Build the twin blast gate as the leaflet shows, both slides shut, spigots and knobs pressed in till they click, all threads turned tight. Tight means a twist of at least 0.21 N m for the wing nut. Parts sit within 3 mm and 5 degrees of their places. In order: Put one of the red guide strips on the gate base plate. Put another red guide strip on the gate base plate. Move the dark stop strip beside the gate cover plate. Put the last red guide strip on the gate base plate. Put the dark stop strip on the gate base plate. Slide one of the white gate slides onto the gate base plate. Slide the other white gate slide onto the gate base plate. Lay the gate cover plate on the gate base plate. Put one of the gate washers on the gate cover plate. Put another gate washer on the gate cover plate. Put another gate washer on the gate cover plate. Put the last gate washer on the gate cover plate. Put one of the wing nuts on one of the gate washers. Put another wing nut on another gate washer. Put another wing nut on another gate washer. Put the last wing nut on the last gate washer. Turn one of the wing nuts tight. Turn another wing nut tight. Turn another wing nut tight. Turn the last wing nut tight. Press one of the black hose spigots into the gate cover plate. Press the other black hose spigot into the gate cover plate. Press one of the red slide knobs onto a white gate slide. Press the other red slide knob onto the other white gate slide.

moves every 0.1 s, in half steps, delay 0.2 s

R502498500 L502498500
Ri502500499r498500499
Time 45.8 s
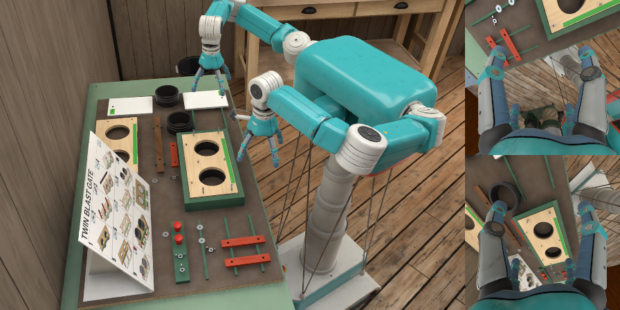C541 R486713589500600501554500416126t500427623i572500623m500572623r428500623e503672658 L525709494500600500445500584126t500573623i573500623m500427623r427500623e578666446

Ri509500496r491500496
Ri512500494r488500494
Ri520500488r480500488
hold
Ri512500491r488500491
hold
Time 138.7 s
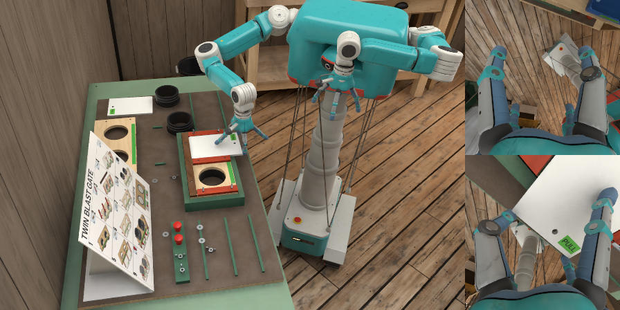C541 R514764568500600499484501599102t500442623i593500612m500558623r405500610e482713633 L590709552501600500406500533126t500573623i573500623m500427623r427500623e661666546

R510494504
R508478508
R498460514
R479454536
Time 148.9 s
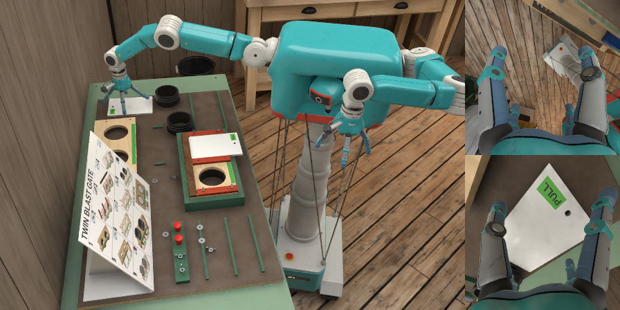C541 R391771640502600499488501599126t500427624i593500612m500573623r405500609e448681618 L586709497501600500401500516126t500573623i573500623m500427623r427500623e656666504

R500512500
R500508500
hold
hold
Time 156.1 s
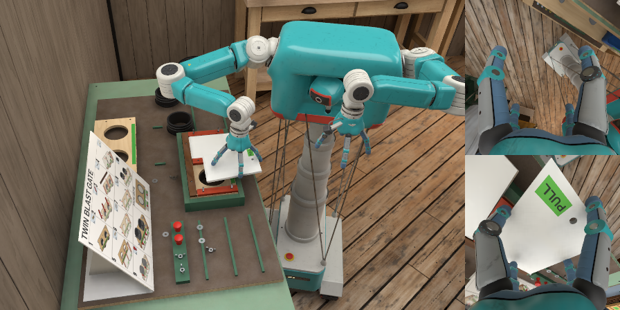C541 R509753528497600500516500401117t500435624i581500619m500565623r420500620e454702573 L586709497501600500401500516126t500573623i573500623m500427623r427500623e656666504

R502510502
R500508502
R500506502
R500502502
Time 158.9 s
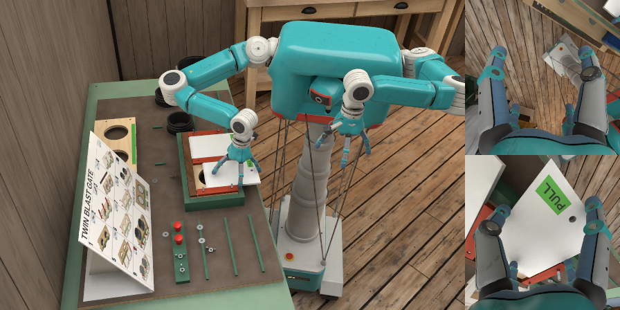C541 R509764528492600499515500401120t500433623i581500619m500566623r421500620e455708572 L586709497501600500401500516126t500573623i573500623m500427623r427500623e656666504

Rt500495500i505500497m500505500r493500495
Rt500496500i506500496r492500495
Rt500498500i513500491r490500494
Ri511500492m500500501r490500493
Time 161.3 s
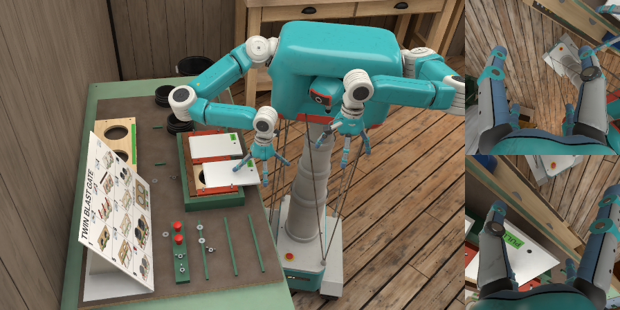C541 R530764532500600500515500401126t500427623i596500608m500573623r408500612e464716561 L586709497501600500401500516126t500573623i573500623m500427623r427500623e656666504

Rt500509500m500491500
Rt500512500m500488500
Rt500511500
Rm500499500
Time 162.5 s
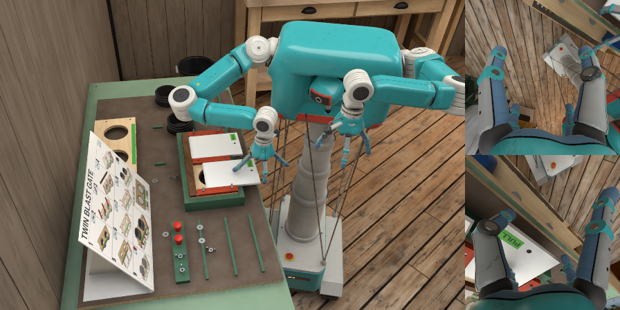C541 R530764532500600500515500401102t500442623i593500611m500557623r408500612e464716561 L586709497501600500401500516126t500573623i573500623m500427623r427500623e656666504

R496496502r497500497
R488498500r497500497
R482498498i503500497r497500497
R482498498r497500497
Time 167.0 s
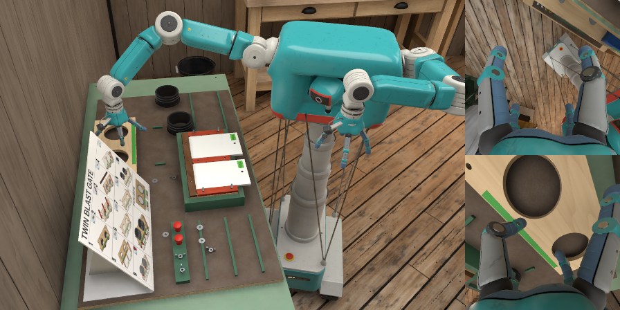C541 R400760569500600499469500595069t500459623i596500608m500541623r408500613e449675612 L586709497500600500401500516126t500573623i573500623m500427623r427500623e656666504

R490514502
R498506500500500502500
hold
hold
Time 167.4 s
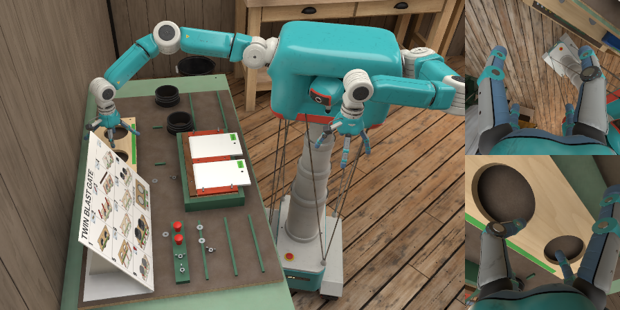C541 R394764571500600499483501599069t500459623i596500608m500541623r408500613e447682611 L586709497501600500401500516126t500573623i573500623m500427623r427500623e656666504

R502506502 L500498502
R504514502
R504520500
R500520500
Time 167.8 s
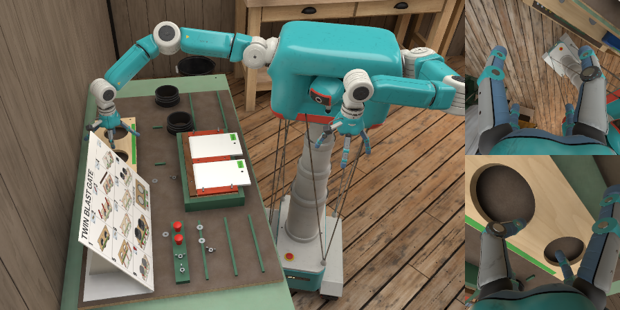C541 R394765571499600499483501599069t500459623i596500608m500541623r408500613e447683611 L586709497501600500401500516126t500573623i573500623m500427623r427500623e656666504

R500518500
R500514502
R500510502
R500508502
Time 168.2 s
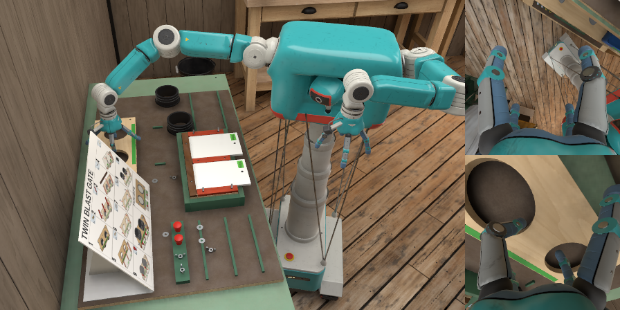C541 R394770570500600499483501599069t500459623i596500608m500541623r408500613e447686610 L586709497501600500401500516126t500573623i573500623m500427623r427500623e656666504

hold
hold
hold
Rt500505500m500495500r495500496
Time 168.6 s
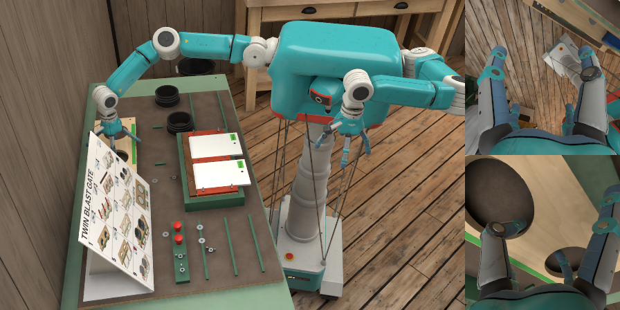C541 R394772571499600499483501599069t500459623i596500608m500541623r408500613e447687610 L586709497501600500401500516126t500573623i573500623m500427623r427500623e656666504

hold
Rt500505500m500495500
Rt500505500m500495500
Rt500505500m500495500
Rt500503500m500495500
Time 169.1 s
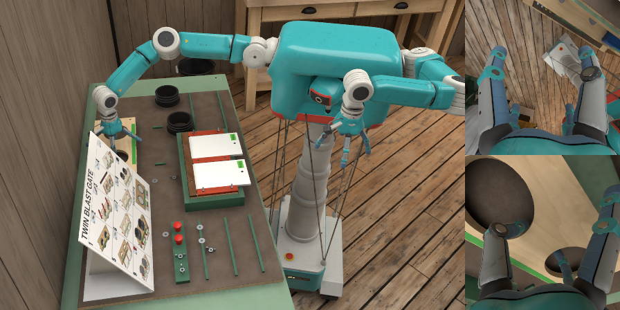C541 R394772571499600499483501599060t500463623i596500608m500537623r405500610e447687610 L586709497501600500401500516126t500573623i573500623m500427623r427500623e656666504

Rt500500499m500498500
Rt500510497i498500502m500488497r501500501
Rt500519494i496500504m500476491r503500503
Rt500526490i495500504m500467485r506500505
Rt500524490i495500504r507500505
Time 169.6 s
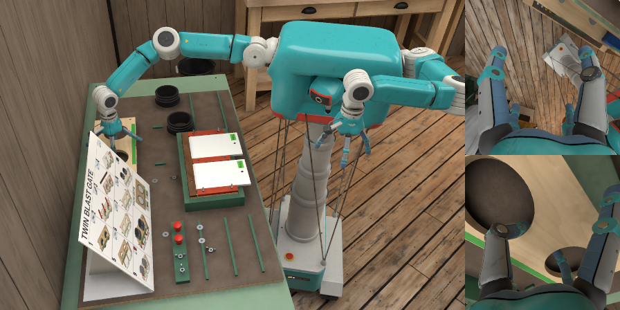C541 R394772571499600499483501599055t500465623i596500609m500533623r404500609e447687610 L586709497501600500401500516126t500573623i573500623m500427623r427500623e656666504

Rt500524490i495500504m500467485r506500504
Ri495500504r505500504
Ri494500504r506500504
hold
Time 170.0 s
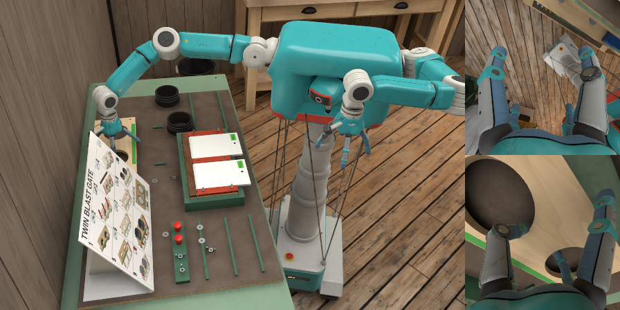C541 R394772571499600499483501599052t500468623i590500613m500533623r411500614e447687610 L586709497501600500401500516126t500573623i573500623m500427623r427500623e656666504

R502488502i495500503
R502472502i494500503r504500503
R510454502m500467484r505500503
R526438502
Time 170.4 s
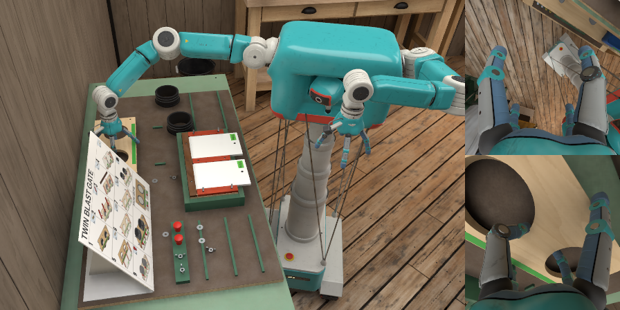C541 R394771571500600500483500599052t500468623i586500616m500533623r416500618e447687610 L586709497501600500401501516126t500573623i573500623m500427623r427500623e656666504

R550432501i494500503r501500500
R574438501r502500501
R594452501r504500502
R602464500
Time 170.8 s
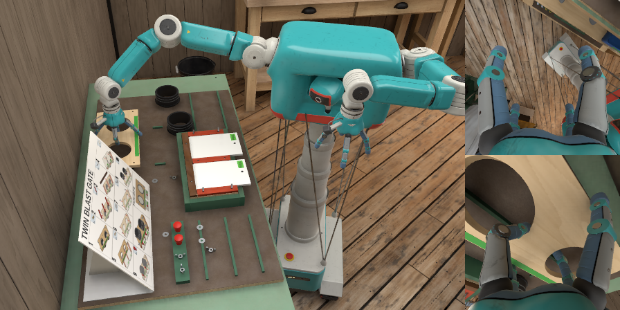C541 R400761571499600499483501599052t500468623i586500616m500533623r416500618e449674613 L585709497501600500401501516126t500573623i573500623m500427623r427500623e656666504

R608472494e534430509
R608478490i495500503r506500503
R606482484
R606484478
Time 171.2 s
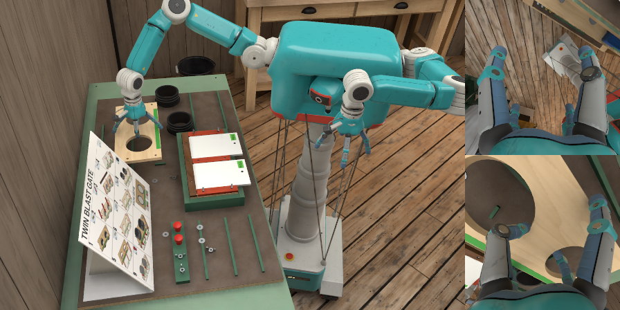C541 R421753570499600500483500599052t500468623i584500617m500533623r416500617e456655615 L586709497501600500401501516126t500573623i573500623m500427623r427500623e656666504

R604488472
R603490464
R599492457500502500500
R599494452i495500503
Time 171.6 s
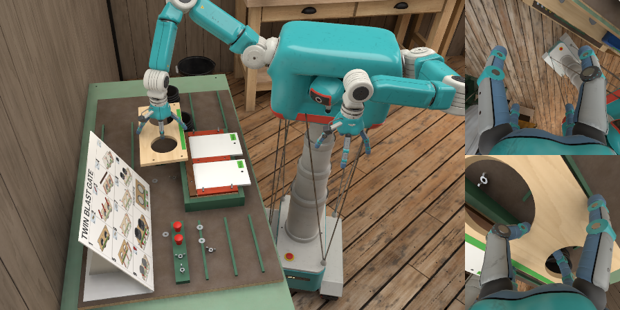C541 R444751566499600500483500599052t500468623i583500618m500533623r416500617e461647615 L586709497501600500401501516126t500573623i573500623m500427623r427500623e656666504

R591496451
R577498455
R567500457
R559500461i494500503
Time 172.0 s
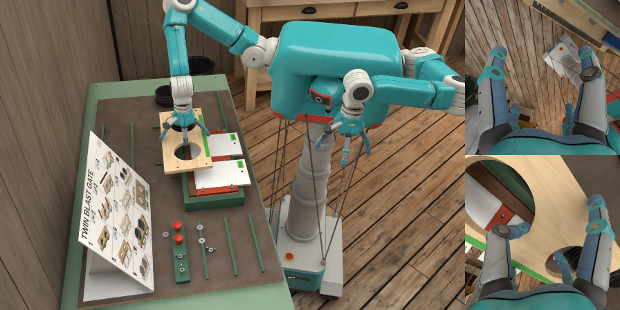C541 R465751556499600500483499599052t500468623i583500618m500533623r416500617e458651612 L586709497501600500401500516126t500573623i573500623m500427623r427500623e656666504

R551498465498502498500
R547500467
R542502471
R532504480
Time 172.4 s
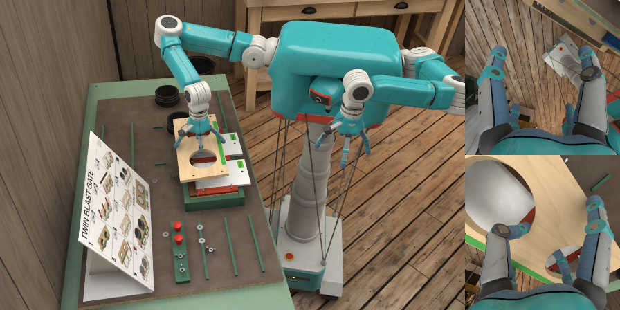C541 R478751548500600500484500599052t500468623i581500619m500533623r416500617e447681611 L585709497501600500401501516126t500573623i573500623m500427623r427500623e656666504

R516508490
R508506498
hold
hold
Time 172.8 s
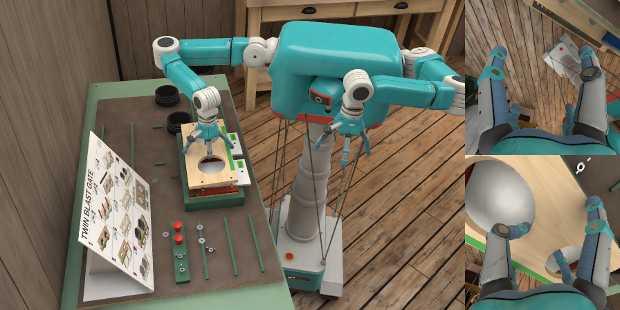C541 R484753543500600500484500599052t500468623i581500619m500533623r416500617e446694605 L586709497501600500401500516126t500573623i573500623m500427623r427500623e656666504

hold
R500498502500498506500
R500500504500498510500
R502500502498500510500
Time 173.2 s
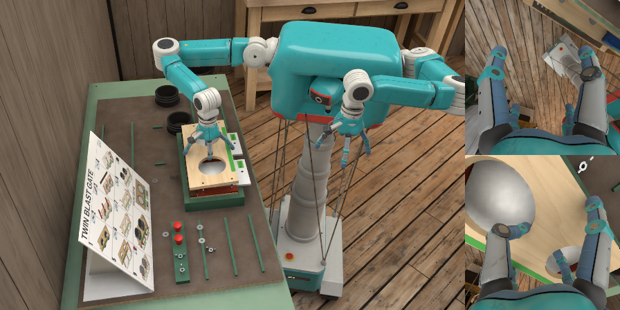C541 R484754543500600500484500599052t500468623i581500619m500533623r416500617e446695604 L586709497501600500401501516126t500573623i573500623m500427623r427500623e656666504

R502500502498500508500
hold
hold
hold
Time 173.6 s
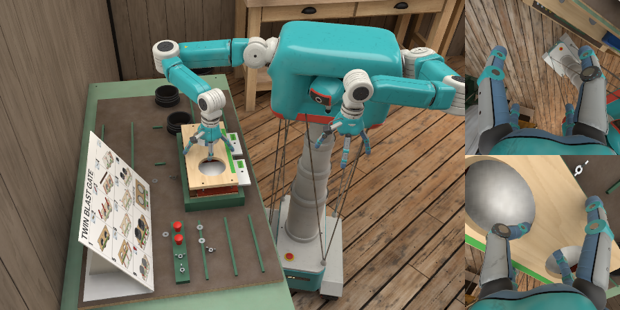C541 R484755543493600499483500599052t500468623i581500619m500533623r416500617e447697603 L586709497501600500401501516126t500573623i573500623m500427623r427500623e656666504

R500496502
R500498502
R500500502
R500500502
R500502502
R502504502
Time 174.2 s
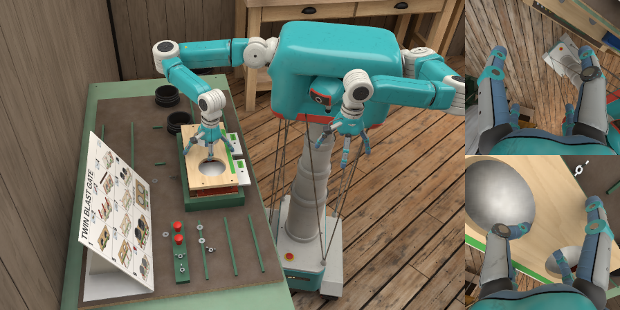C541 R484755543493600499483500599052t500468623i581500619m500533623r416500617e447697603 L586709497501600500401500516126t500573623i573500623m500427623r427500623e656666504

R502504502
R500506502
R500506502
R500508502
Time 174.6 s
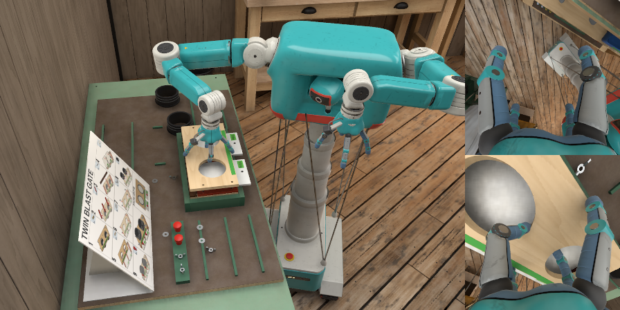C541 R484757543494600499483500599052t500468623i581500619m500533623r416500617e447698603 L586709497501600500401500516126t500573623i573500623m500427623r427500623e656666504

R500506502
R502506502
R502506502
R500508502
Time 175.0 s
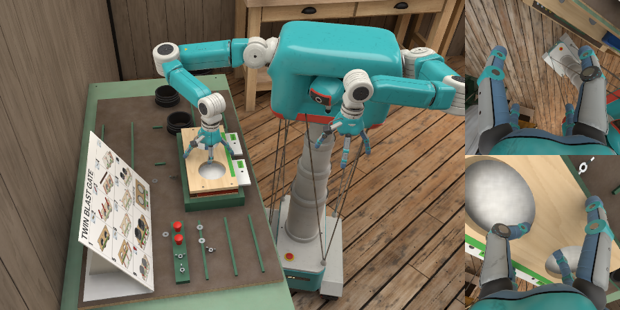C541 R484759543494600499483500599052t500468623i581500619m500533623r416500617e447699603 L586709497501600500401500516126t500573623i573500623m500427623r427500623e656666504

R500506502
hold
hold
R500496502
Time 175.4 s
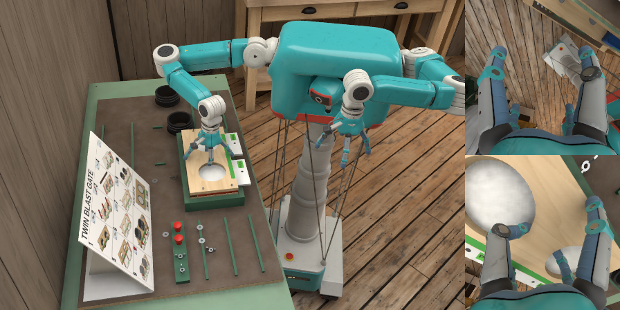C541 R484761543493600499483500599052t500468623i581500619m500533623r416500617e447701603 L586709497501600500401500516126t500573623i573500623m500427623r427500623e656666504

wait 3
R500498502t500515495i497500502m500478492r503500502
Rt500503499i499500500m500496499r501500500
Rt500499500i499500500m500501500r501500500
Rt500498500i499500500m500502500r501500500
Rt500497500i500500501m500503500
Rt500495500i503500499m500505500r500500501
R500498500t500495500i505500497m500505500r494500496
Ri510500493r492500495
Ri512500491r491500494
